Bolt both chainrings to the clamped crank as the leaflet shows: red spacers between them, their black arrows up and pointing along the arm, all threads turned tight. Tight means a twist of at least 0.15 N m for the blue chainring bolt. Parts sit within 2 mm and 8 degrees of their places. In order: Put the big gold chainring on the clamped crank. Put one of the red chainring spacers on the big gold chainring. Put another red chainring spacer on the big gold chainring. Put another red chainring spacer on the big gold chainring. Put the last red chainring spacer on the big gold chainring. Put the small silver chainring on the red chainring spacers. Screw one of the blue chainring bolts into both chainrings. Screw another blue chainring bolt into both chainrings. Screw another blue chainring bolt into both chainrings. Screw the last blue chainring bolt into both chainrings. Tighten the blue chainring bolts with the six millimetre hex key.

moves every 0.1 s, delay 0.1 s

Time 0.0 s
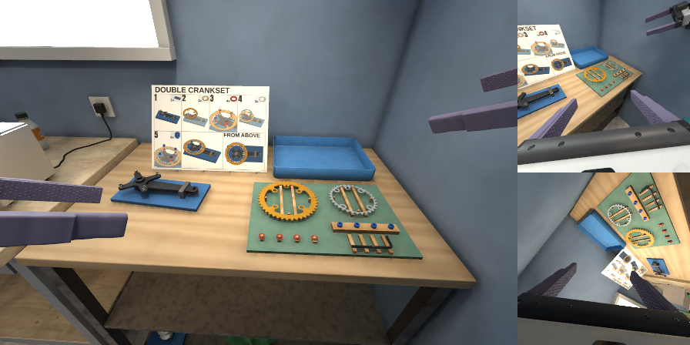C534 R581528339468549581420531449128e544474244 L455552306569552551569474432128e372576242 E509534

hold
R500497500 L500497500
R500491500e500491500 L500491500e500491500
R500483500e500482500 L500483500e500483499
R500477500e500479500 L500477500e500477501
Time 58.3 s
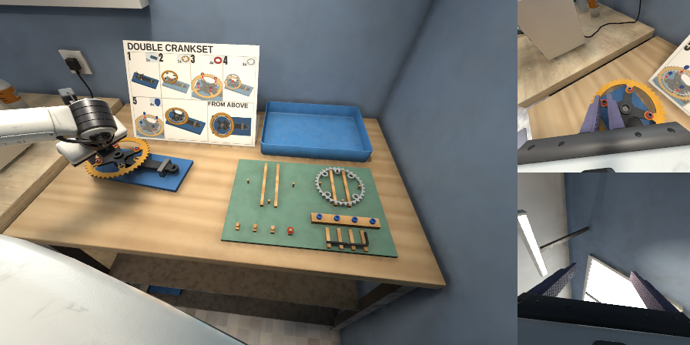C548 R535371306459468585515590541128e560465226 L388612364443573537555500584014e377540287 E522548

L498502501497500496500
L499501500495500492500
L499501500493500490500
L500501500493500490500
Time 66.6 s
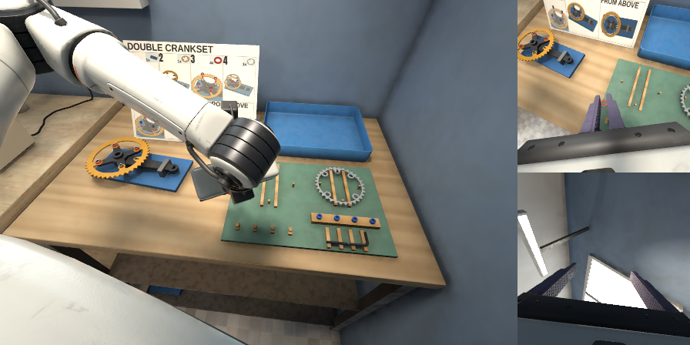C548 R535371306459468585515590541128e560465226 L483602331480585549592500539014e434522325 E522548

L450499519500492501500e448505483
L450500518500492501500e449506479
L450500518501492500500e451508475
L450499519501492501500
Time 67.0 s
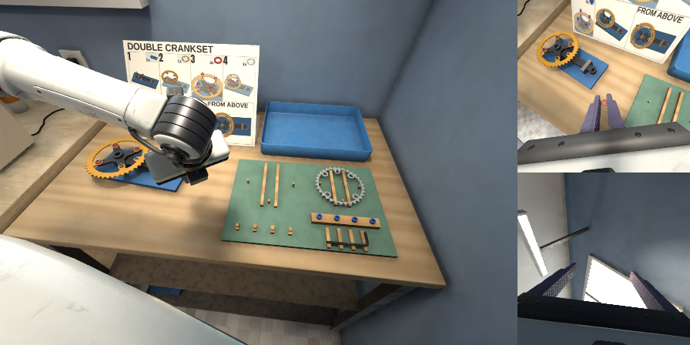C548 R535371306459468585515590541128e560465227 L461602339474585545586500550014e409524318 E522548

L450499519500492501500
L450499519500492501500
L450499519501492501500
L450499519501492501500
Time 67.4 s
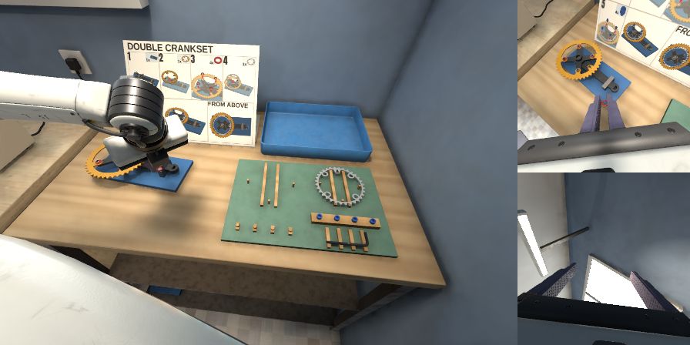C548 R535371306459468585515590541128e560465227 L438602347468585542580500561014e390530304 E522548

L450499519501493501500
L450500519501493500500
L453500518501492500500
L458502515500493501500
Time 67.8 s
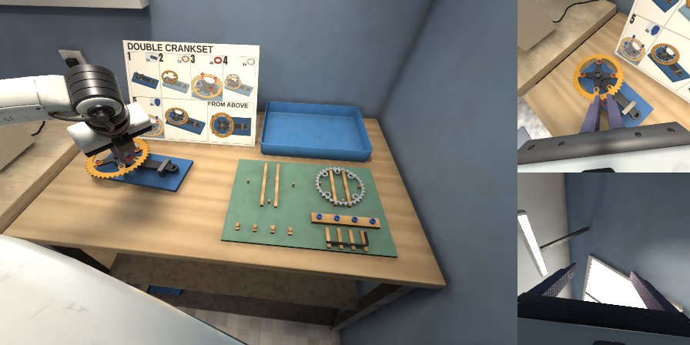C548 R535371306459468585515590541128e560465227 L416602356463585538572500569014e379537290 E522548

L472507510500494501500
L487512505501494501500
L497510502
L500505501500499500500
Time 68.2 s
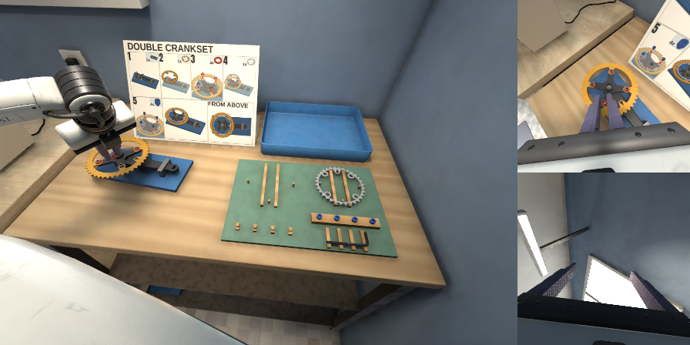C548 R535371306459468585515590541128e560465227 L405606360459584535565500576014e377539287 E522548

L500503500
hold
hold
hold
L501503500502500502500
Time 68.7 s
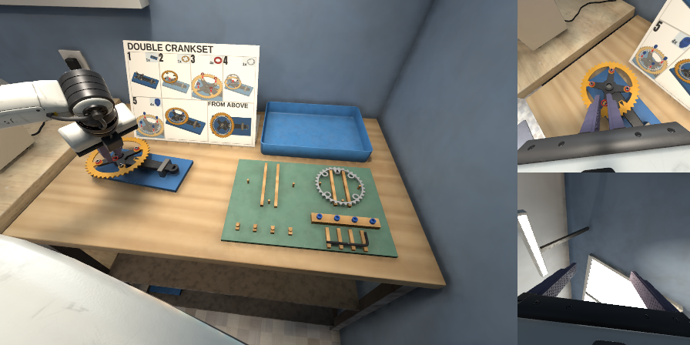C548 R535371306459468585515590541128e560465226 L405607360459585534565500576014e377539288 E522548

L502507500504500505500
L503511500506500507500
L502511500507500508500
L502508500506500507500
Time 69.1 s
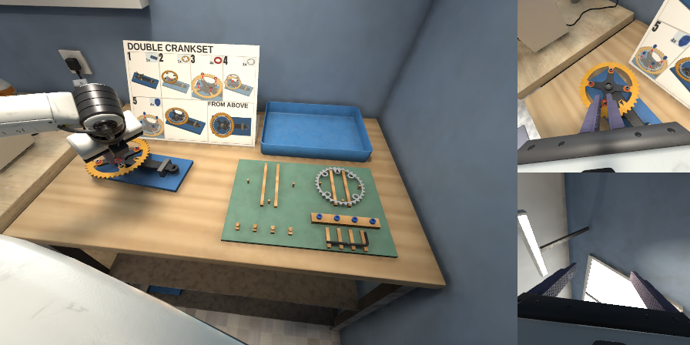C548 R535371306459468585515590541128e560465227 L406609360454580539565500576014e379538290 E522548

L501505500504501505500
L501504500502501502500
L500504500
L498502501
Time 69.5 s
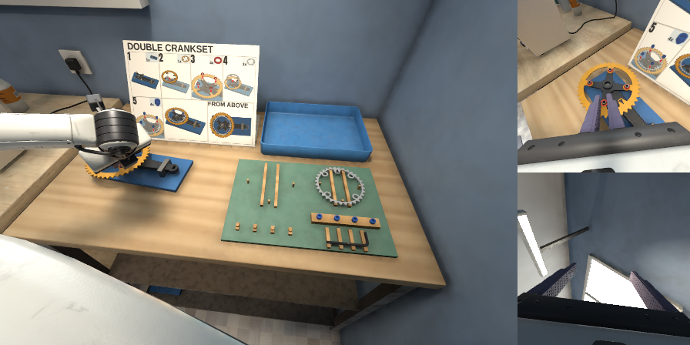C548 R535371306459468585515590541128e560465226 L407612360448573545565500576014e381539293 E522548

L497501502
L498502502497499496500
L499503502494500493500
L499503501492500491500
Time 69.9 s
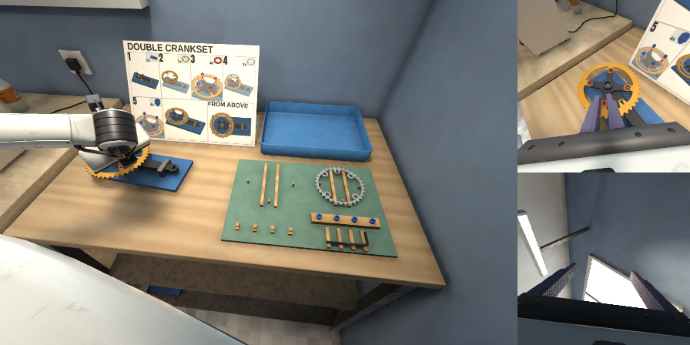C548 R535371306459468585515590541128e560465227 L406613360449575543565500576014e380539293 E522548

L500504500492500490500
L501502500495500494500
L501501500
hold
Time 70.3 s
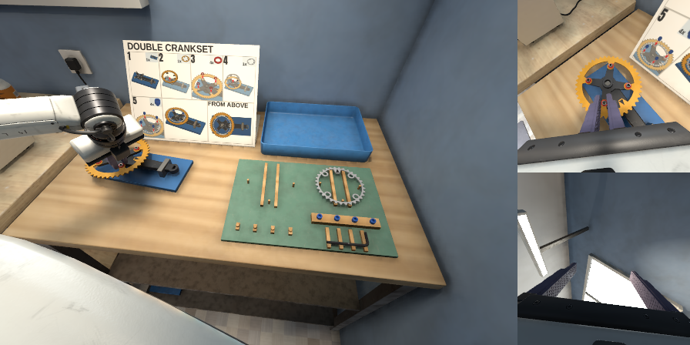C548 R535371306459468585515590541128e560465226 L406614360459584535565500576014e378539289 E522548

hold
hold
L501500499500500499510
L501500499500500499508
hold
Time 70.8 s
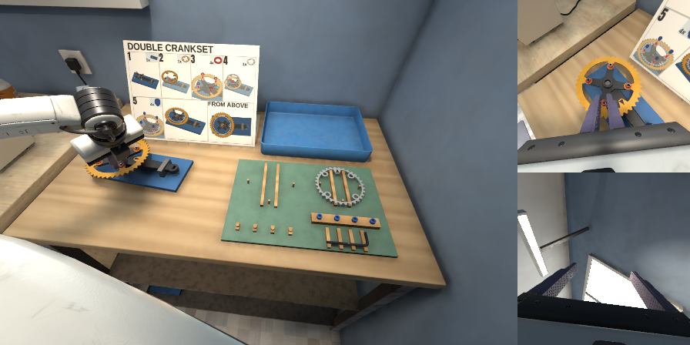C548 R535371306459468585515590541128e560465226 L406614360459584535565500576014e378539289 E522548

hold
hold
hold
hold
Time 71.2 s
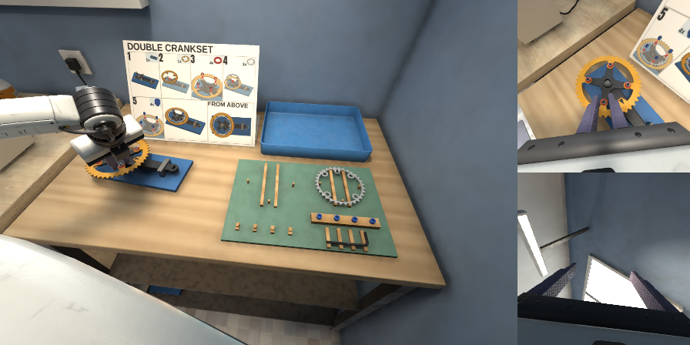C548 R535371306459468585515590541128e560465227 L406614360459585535565500576022e378539289 E522548

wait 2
L500491501
L502481500
L514475498499502499500
L528474497497504498500
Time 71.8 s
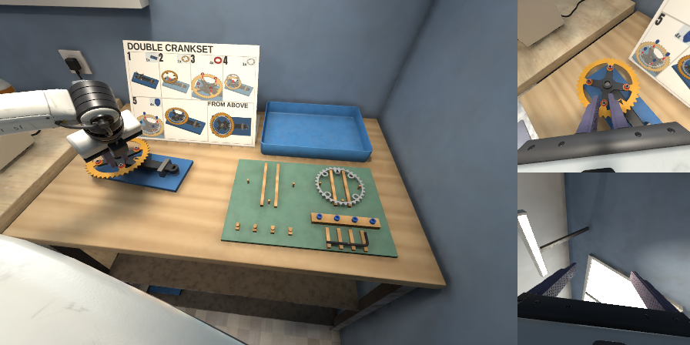C548 R535371306459468585515590541128e560465226 L406611360460585535565500576022e378539289 E522548

L541483496496505497500
L549494495496506496500
L551500494496507496500
L552501494495507495497
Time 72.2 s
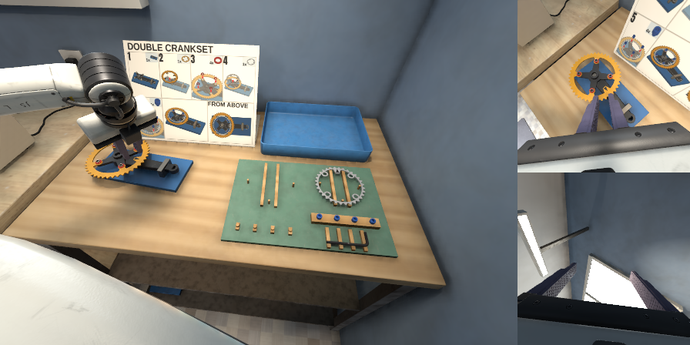C548 R535371306459468585515590541128e560465227 L420602359465587534570500572022e383535296 E522548

L552501494495506495497e525488527
L552500495495506496500
L552499495495507496500
L552500494495507495500
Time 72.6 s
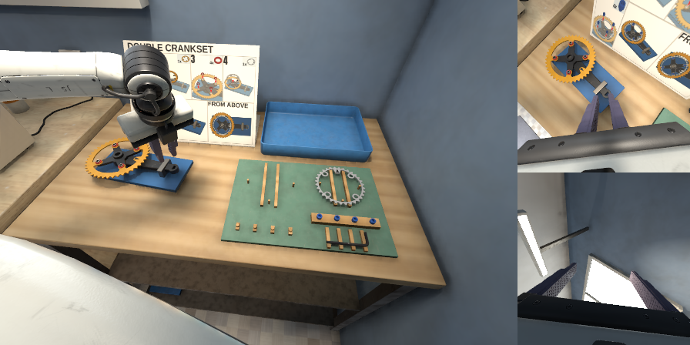C548 R535371306459468585515590541128e560465226 L446602356475592530577501563022e394531308 E522548

L551500494495506495500
L552500495495506496500e534493520
L552500494495507497500e536493518
L551500494495507496500e536496516
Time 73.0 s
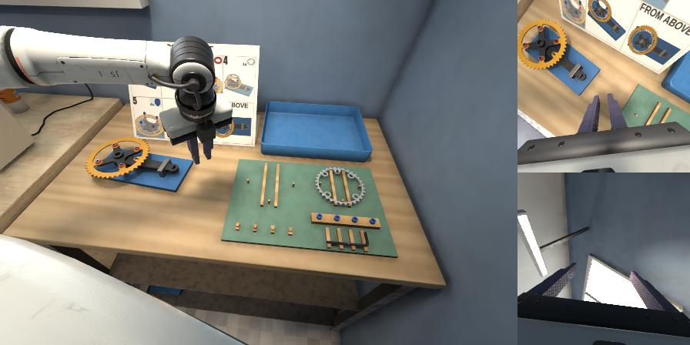C548 R535371306459468585515590541128e560465226 L470603353483595524583501556019e409528318 E522548

L551500494495507496500
L551500495495507496500
L552500495495506496500
L551500494495506497500
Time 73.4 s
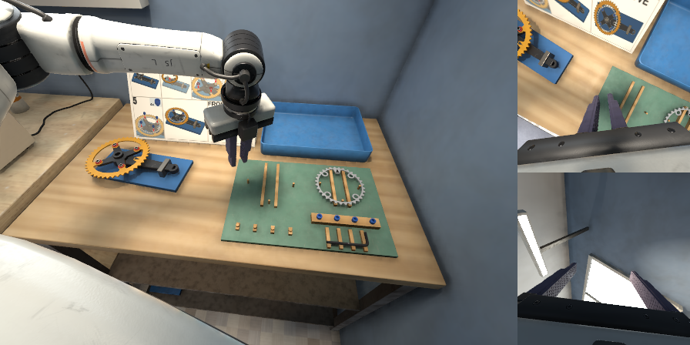C548 R535371306459468585515590541128e560465226 L493602351490598518589501546019e426527325 E522548

L551500494495507497500
L551500495495507497497
L551500495495506497500
L551500494495506497500
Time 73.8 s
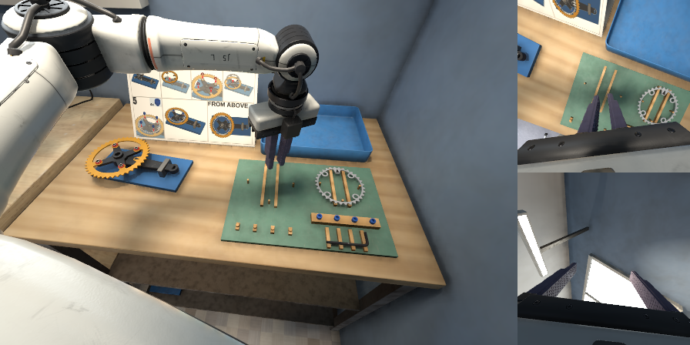C548 R535371306459468585515590541128e560465226 L516602348495599510593501537019e445529327 E522548

L549502495495507497500
L546505495495507497500
L535513497497506498500
L523521498499505499500
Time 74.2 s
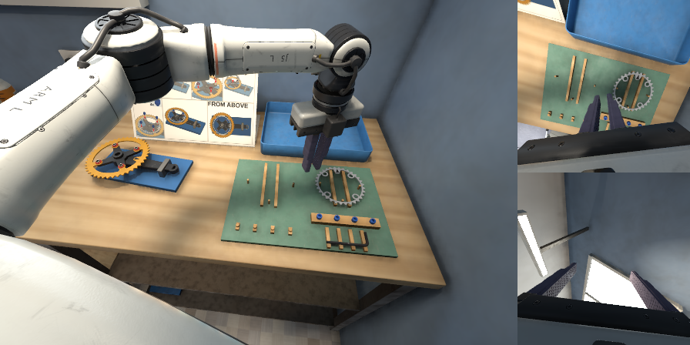C548 R535371306459468585515590541128e560465226 L537603345499600501596500528016e466533325 E522548

L511522500500503499500
L504518500500502499500
L501511501
L500505500
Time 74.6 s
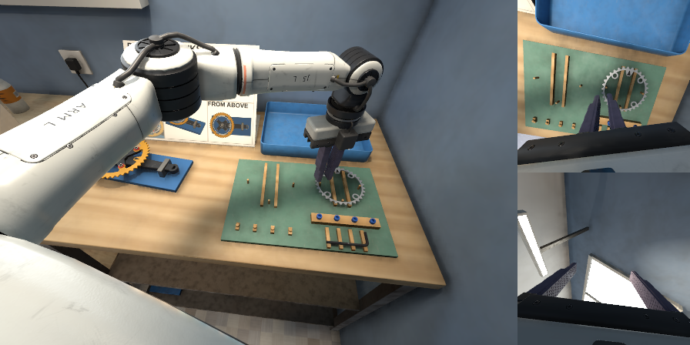C548 R535371306459468585515590541128e560465226 L544612345500600499598500522016e473538323 E522548

L499502500
L499502500
L500501501
hold
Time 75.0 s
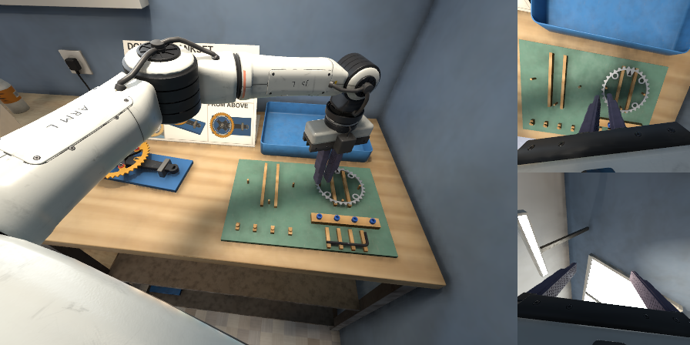C548 R535371306459468585515590541128e560465227 L544614345500600500598500522016e472539323 E522548

hold
hold
L499507499
L499514499500501500500
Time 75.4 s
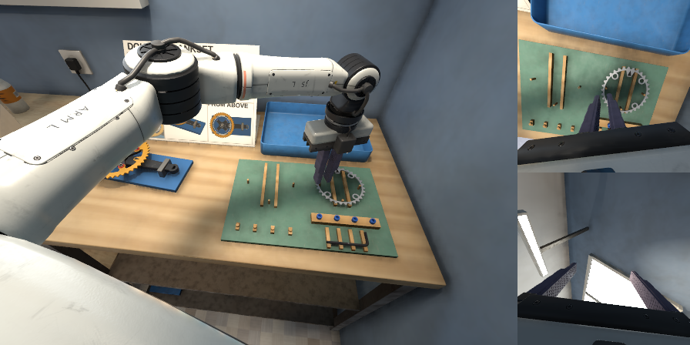C548 R535371306459468585515590541128e560465227 L544614345500600500598500522016e472539323 E522548

L499515499
L500513499
L500512500
L500511500
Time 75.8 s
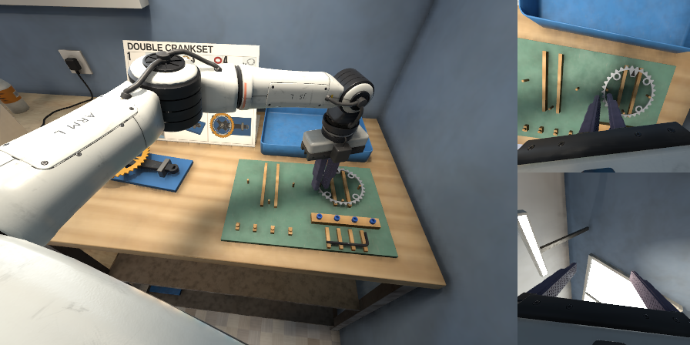C548 R535371306459468585515590541128e560465227 L544621344500600500598500521016e472542323 E522548

L500507500
L500503500
L500501500
L500500500500500500483
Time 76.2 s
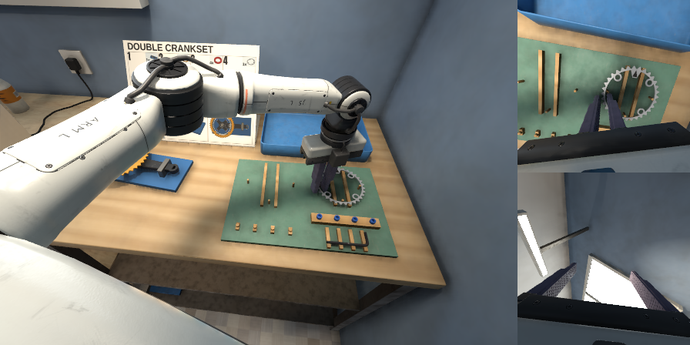C548 R535371306459468585515590541128e560465227 L544623344500600500598500521016e473543323 E522548

L500500500
hold
hold
hold
hold
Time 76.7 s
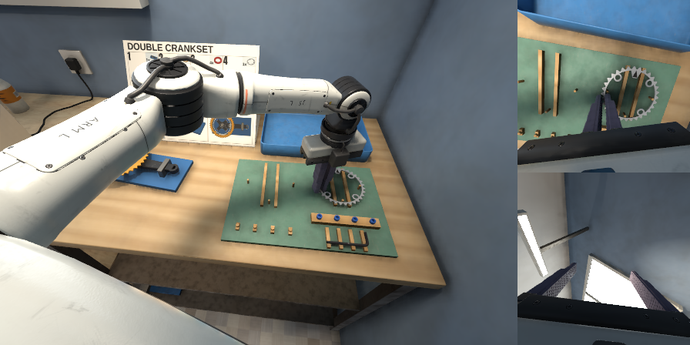C548 R535371306459468585515590541128e560465227 L544623344500600500598500521008e473544323 E522548

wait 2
L500490500
L499478500
L493466502
L486460504500501500500e485475505
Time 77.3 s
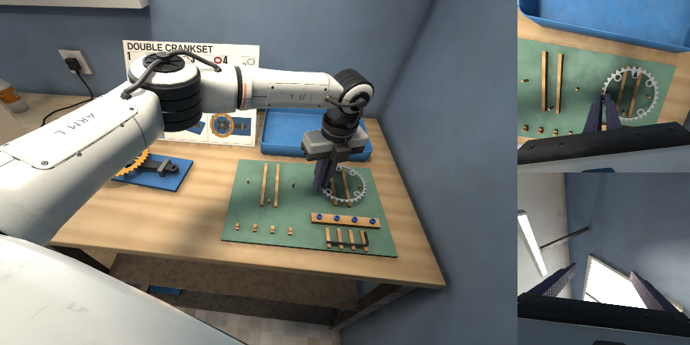C548 R535371306459468585515590541128e560465226 L544619344500600500598500521008e472541323 E522548

L475465507500507501500
L465476509500513501500
L458487512499515500500
L452494514499516500500
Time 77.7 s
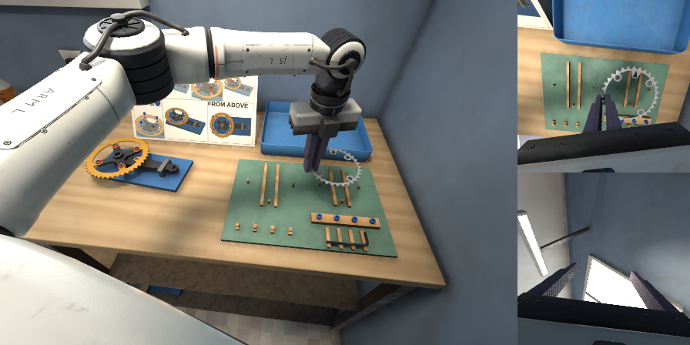C548 R535371306459468585515590541128e560465227 L533604347500600501599500511008e461532326 E522548

L449498514500516501500
L450500514500516501500
L450500514500516501500
L449500514499515500500
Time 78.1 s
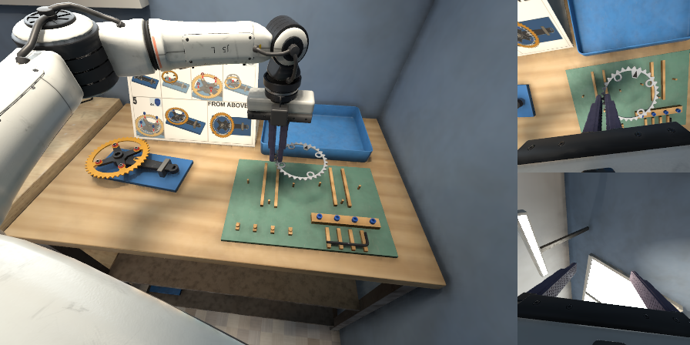C548 R535371306459468585515590541128e560465227 L511602354500600501599500486008e441532328 E522548

L449500514499515500500
L450500513500516501500
L450499514500516501500
L450499514500516500500
